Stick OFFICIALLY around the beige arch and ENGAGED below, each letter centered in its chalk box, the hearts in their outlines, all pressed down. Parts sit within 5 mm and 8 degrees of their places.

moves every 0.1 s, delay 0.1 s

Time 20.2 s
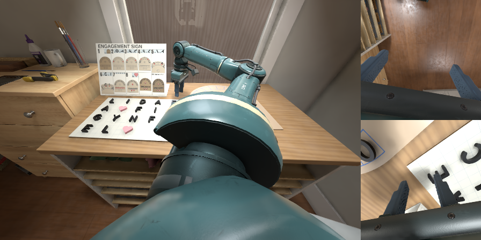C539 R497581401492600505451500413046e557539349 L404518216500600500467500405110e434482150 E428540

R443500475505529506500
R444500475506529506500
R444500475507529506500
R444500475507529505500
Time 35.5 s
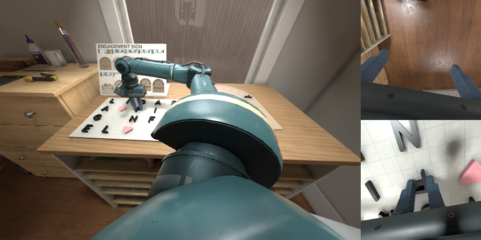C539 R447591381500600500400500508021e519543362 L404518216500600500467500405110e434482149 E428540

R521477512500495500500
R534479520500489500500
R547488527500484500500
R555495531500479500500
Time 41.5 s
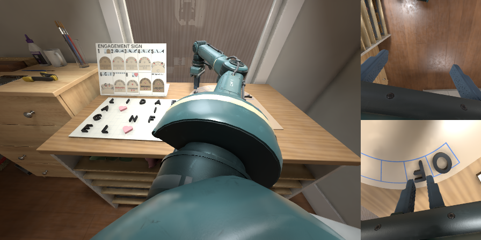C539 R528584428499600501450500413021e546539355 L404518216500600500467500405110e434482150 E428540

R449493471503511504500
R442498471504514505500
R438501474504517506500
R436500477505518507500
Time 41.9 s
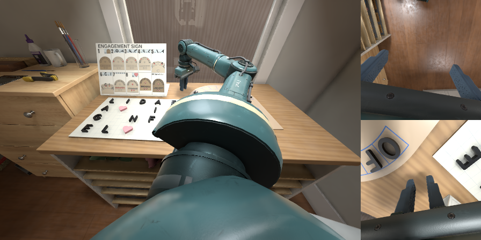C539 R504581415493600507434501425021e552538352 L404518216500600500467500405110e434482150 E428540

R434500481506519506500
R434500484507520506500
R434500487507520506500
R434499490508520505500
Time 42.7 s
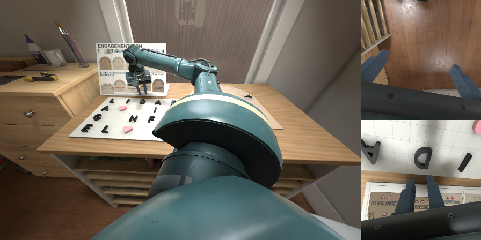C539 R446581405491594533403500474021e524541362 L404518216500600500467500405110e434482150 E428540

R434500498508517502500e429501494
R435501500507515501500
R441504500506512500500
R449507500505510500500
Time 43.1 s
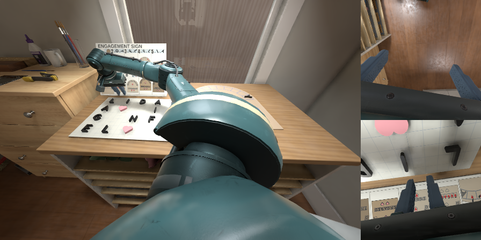C539 R417581405499590544400500499021e493542360 L404518216500600500467500405110e434482150 E428540

R463507501504507500500
R475505501
R488503501501501501500
hold
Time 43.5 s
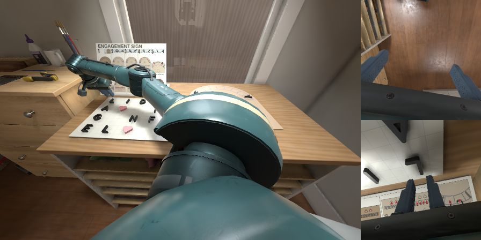C539 R403583405504588548400500507021e470542349 L404518216500600500467500405110e434482150 E428540

R500500501
hold
hold
R501506501500500499500
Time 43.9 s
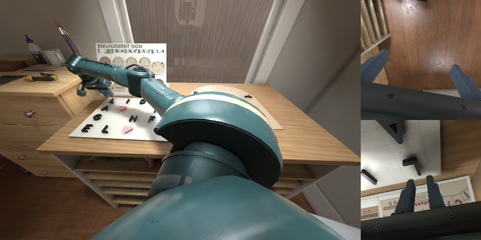C539 R402583405503588548400499508021e469542348 L404518216500600500467500405110e434482150 E428540

R502513502
R501516502
R501514501
R500509500
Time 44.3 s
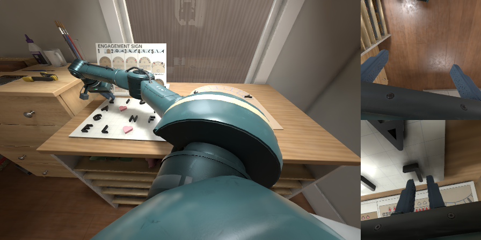C539 R403588406504588548400500508021e469544348 L404518216500600500467500405110e434482150 E428540

hold
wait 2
R500500500500499500479
hold
hold
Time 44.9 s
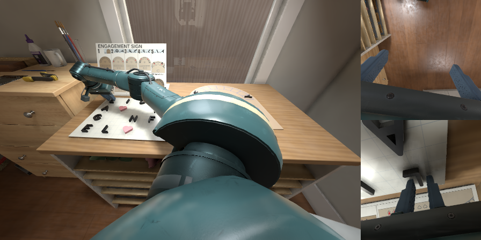C539 R403590406504588548400500507021e469545348 L404518216500600500467500405110e434482150 E428540

hold
hold
hold
R500498500
R500495500
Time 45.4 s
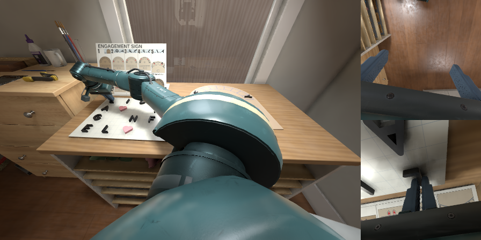C539 R403590406504588548400500507006e469545348 L404518216500600500467500405110e434482150 E428540

R500489500
R500482500
R500480500
R500484500
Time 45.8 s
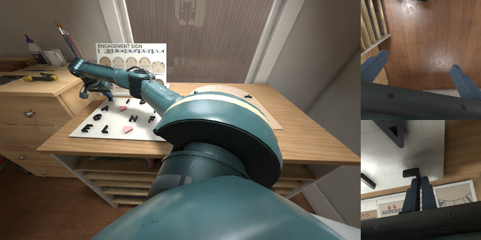C539 R403585406503588548400500507006e469543348 L404518216500600500467500405110e434482150 E428540

R500490500
hold
hold
R500500500
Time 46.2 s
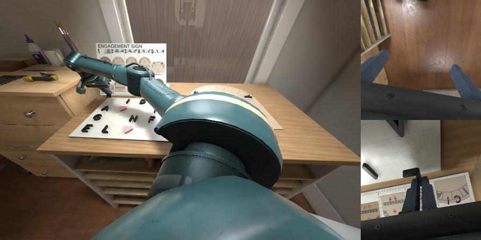C539 R403580406503588548400500507006e469541348 L404518216500600500467500405110e434482150 E428540

hold
B496499500
B484495501
B469490501
B461487501
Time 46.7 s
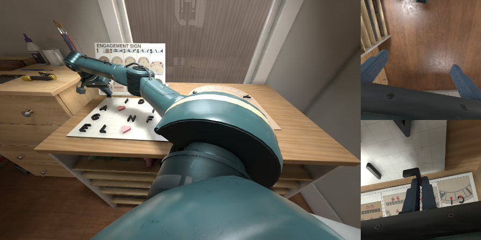C539 R403581406504588548400501507006e468541348 L404518216500600500467500405110e433482150 E428540

B462487501
B473491501
B489496500
hold
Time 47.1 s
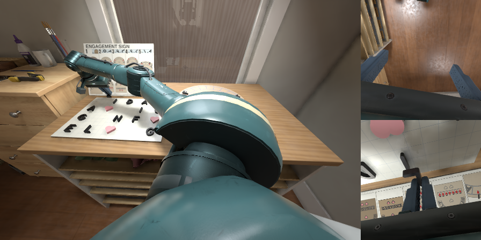C539 R403580406503588548400500507006e467541348 L404517216499600500467500405110e433482150 E428540

hold
hold
hold
hold
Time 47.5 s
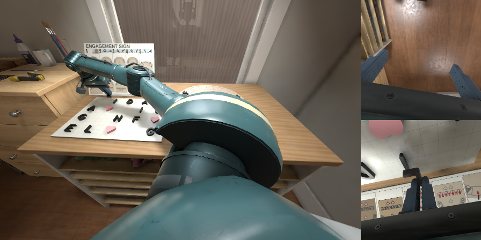C539 R403580406503588548400500507006e469541348 L404518216500600500467500405110e434482150 E428540

R502500500
R511500500500501500500
R523500501500502500500
R539500502500504500500
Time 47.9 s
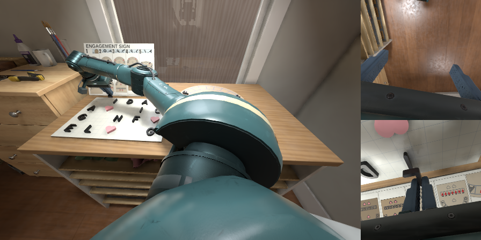C539 R406580406504587548400500508006e471541350 L404518216500600500467500405110e434482150 E428540

R553500502500506500500
R562500503500508500500
R568500504499510500500
R570500506499511500500e560495512
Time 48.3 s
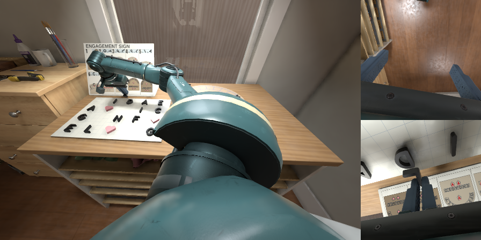C539 R429581406508587548401500517006e493544360 L404518216500600500467500405110e434482150 E428540

R570500507499512500500
R570500508499513499500
R570500509500513499500
R569500510500514500500
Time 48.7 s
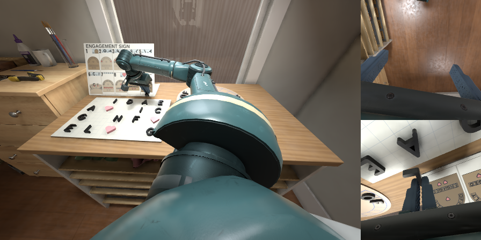C539 R460581409516588545406500534006e519542362 L404518216500600500467500405110e434482150 E428540

R569500511499514500500
R569500511499514499500
R568500511500515500500
R568500512500515500500
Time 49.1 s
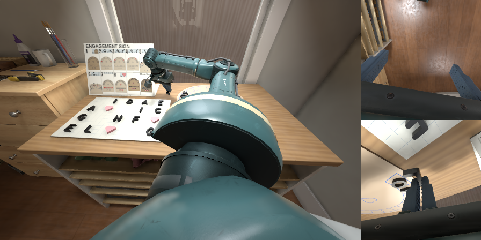C539 R490581413525588541415500553006e540539358 L404518216500600500467500405110e434482150 E428540

R568499513500514500500e533496484
R568499513500514499500e530498483
R567500513500514500500e527498483
R567500513500513500500
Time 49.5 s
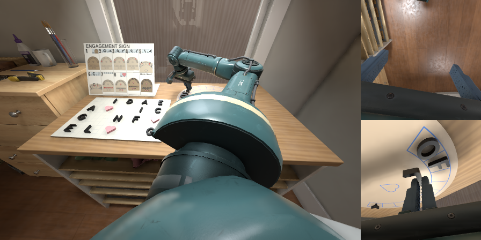C539 R520581418534588534429500570006e555537350 L404518216500600500467500405110e434482150 E428540

R567500513500512500500
R567500512500512499500
R567500512500512499500
R567501512500511500500
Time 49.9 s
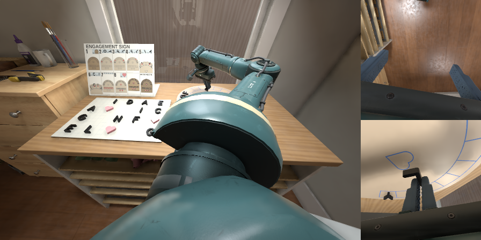C539 R550581423539588527443500582006e564536344 L404518216500600500467500405110e434482149 E428540

R566503512500509500500
R559508511501507500500
R550512509501506500500e499507502
R536512506500504499500e497508503
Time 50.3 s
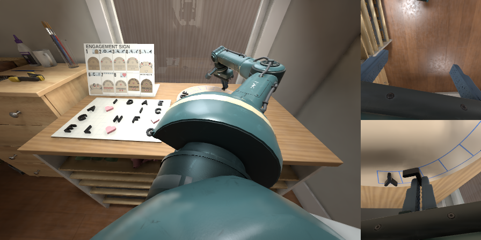C539 R577584427542588521455500589006e566536342 L404518216500600500467500405110e434482149 E428540

R523509504500502499500
R511504503
R503502501
hold
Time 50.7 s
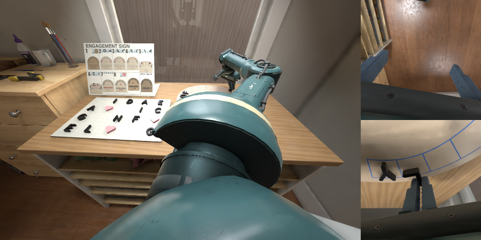C539 R587586429544588520458500591006e565537343 L404518216500600500467500405110e434482150 E428540

hold
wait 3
R499500500
hold
hold
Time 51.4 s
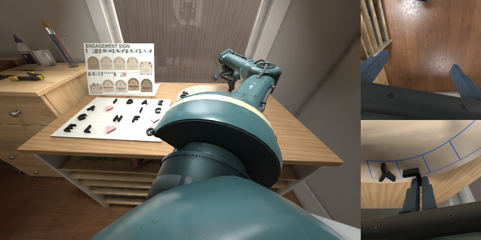C539 R586587429544588520457500591006e565537343 L404518216500600500467500405110e434482150 E428540

hold
R500505500
R500511500
R500513500
R500510500
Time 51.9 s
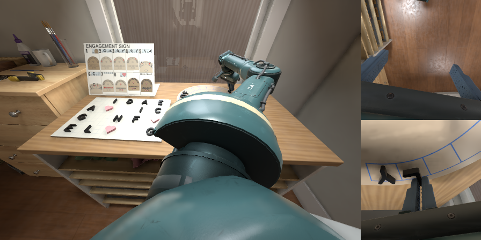C539 R586589429544588520457500591006e565538343 L404518216500600500467500405110e434482150 E428540

R500505500
R500502500
hold
hold
R500501500500500500510
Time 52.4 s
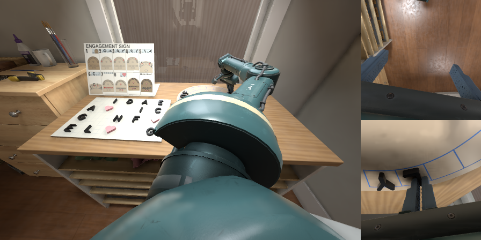C539 R586591429544588520457500590006e565539343 L404518216500600500467500405110e434482150 E428540

R500501500500500500508
hold
hold
R500496500
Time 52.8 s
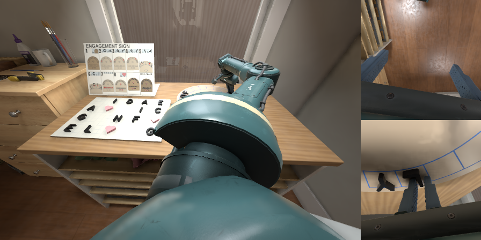C539 R586592429543588520457500590014e565539343 L404518216500600500467500405110e434482150 E428540

R500491500
R501490497
R503495492
R503500491
